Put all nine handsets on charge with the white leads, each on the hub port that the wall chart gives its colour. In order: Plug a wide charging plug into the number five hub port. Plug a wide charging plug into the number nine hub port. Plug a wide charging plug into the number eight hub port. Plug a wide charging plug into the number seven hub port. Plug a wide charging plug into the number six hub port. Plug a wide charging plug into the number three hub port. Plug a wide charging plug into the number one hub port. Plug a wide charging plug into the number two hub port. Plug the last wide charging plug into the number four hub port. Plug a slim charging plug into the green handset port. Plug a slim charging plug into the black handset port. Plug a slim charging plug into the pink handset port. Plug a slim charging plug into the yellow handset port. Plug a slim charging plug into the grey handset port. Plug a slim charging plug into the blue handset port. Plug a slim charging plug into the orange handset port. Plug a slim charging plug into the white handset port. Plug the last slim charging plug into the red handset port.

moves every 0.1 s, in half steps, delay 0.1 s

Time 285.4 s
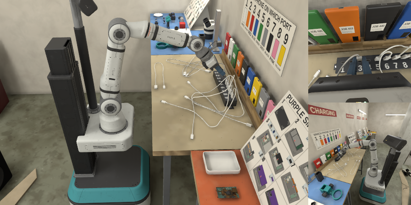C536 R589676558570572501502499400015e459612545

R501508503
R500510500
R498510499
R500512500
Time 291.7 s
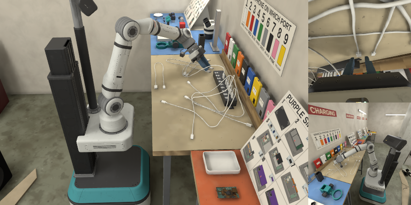C536 R576687591562571466548500588026e467616561

R500512500
R500512500
R500512500
R498510499
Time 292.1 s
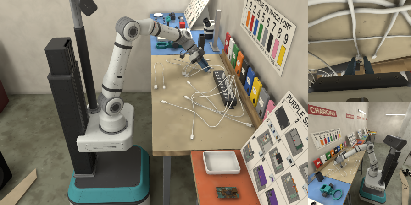C536 R576690591562571466548500588023e467616561

R500512500
R500500500
hold
hold
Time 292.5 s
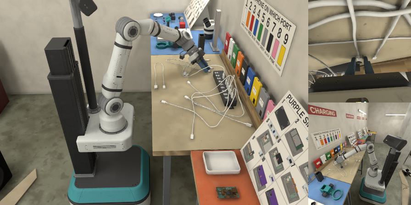C536 R575690591562570466548500588023e468616561

hold
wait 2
R500500500500500500477
hold
hold
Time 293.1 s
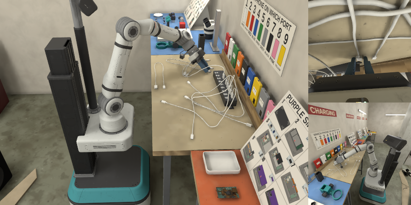C536 R575690591562571466548500588023e468616561

hold
hold
hold
R500494500
R500480500
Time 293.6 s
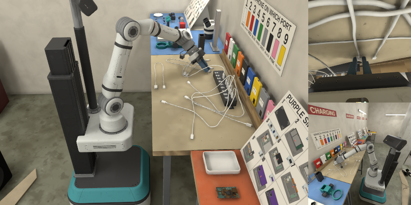C536 R575690591562571466548500588015e468616561

R498474499
R498484499
hold
hold
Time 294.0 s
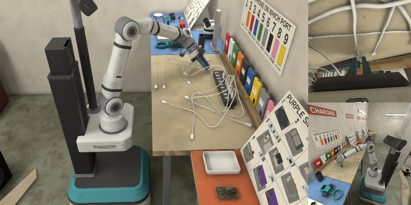C536 R575687591562571466548500588015e466616561

hold
R500480500503504499500
R500460500507508499500
R500452500519520496500
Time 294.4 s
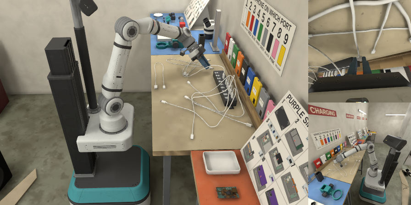C536 R575684591562571466549499587015e466616561

R503456499532532492500
R503462499538538488500
R503468499541540487500
R503474497540540489500
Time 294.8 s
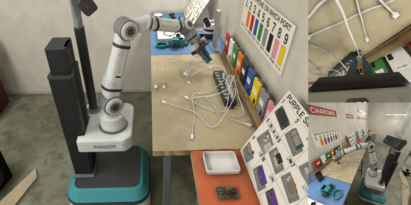C536 R576675591559575469567476570015e465615559

R504474495542540490500
R504474495542542490500
R502474495542542490500
R503478493540540489500
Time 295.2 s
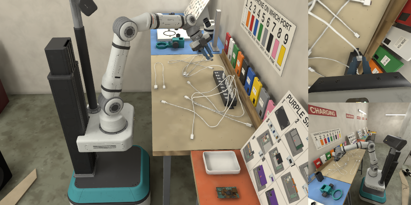C536 R577670590555580476581454536015e465615557

R503476493541540487500
R502478490540540489500
R504478486542542490500
R504480482542542490500
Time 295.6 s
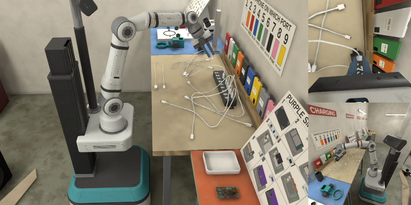C536 R577665588556582484582443495015e463614555

R504482480540540489500
R503486477540540489500
R504490476541540487500
R506498476541542487500
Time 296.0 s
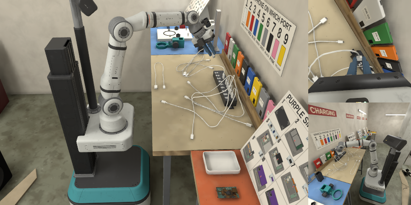C536 R578661584558581492570446453015e460613551

R509500475540542489500
R508504477542540490500
R510508478542540490500
R511510481540540489500
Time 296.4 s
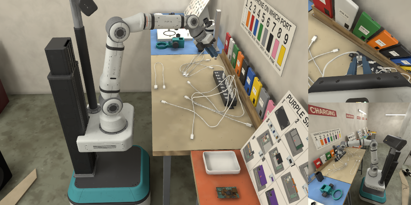C536 R580662579562578498546461420015e457612549

R514512482540540489500
R516516483541542487500
R520522485540540489500
R525536489533532490500
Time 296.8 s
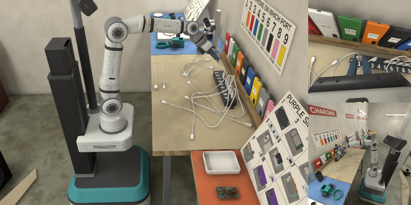C536 R584666574569573501513489401015e456612547

R528548491525524493500
R522548495512512497500
R512536497
R503520499500500500500
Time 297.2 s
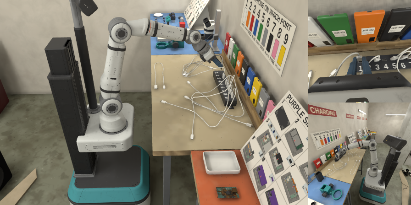C536 R589674573571571502502500400015e459612548

R500506500
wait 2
R500502500
R500508500
R500512500
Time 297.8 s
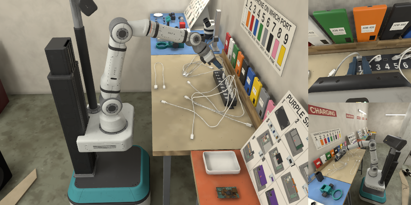C536 R589676573571571502502500400015e460613548

R499512502
R497510501
R498510499
R500510500
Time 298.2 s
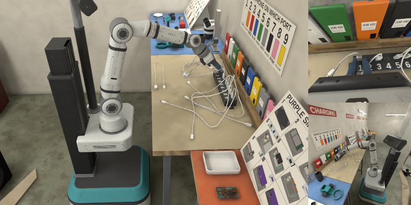C536 R589678573571571502502500400015e461613548

R500514500
R500516500
R500518500
R500522500
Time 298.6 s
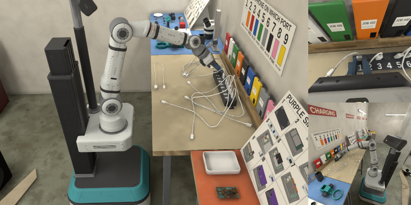C536 R589680573572570502502500400015e461613548

R500526500
R500528500
R500524500
R500530500
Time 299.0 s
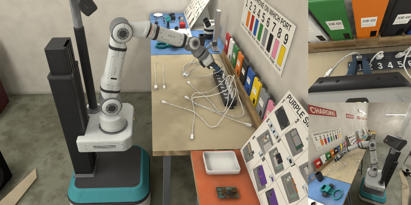C536 R589681573573569502502500400015e461613548

R502502501500500500500
R502502501500500504500
hold
hold
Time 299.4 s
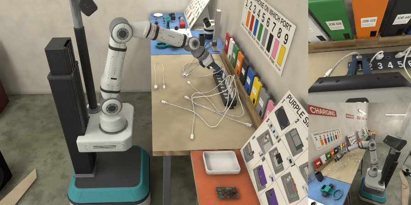C536 R589681573572569502502501400015e461613548

hold
hold
R502502501499500502510
R500504500498500504506
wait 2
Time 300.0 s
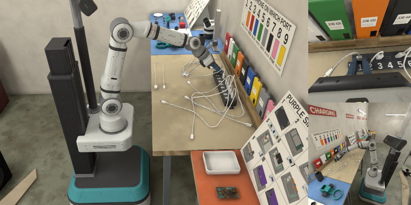C536 R589681573571570502502500400015e461613548

hold
R491490500
R476474500
R453454501496496505500
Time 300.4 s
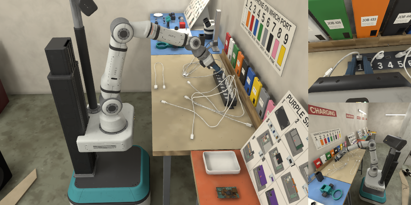C536 R588681573571571502502500400021e461613548

R434436501490490513525
R431436502482482525500
R441448504474476534500
R453462508470472539500
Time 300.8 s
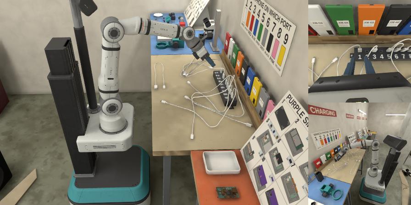C536 R576669573564577501510493401031e451611546

R456470511469470541500
R456476511469470541500
R457482514467470540500
R455484517467468540500
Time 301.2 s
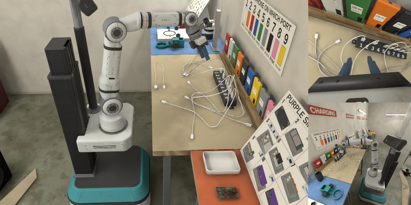C536 R566662575541591493535477409046e455611548

R456490520469470541500
R458496521469470541500
R455502522469470541500
R455510522467470540500
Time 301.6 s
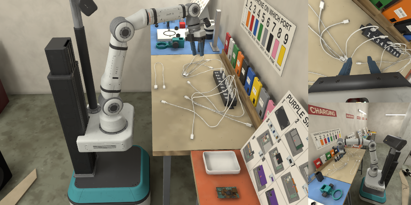C536 R556660579518596477561471426046e463613553

R458516521467470540500
R463526519467470540500
R470534513470470539500
R476544509470470539500
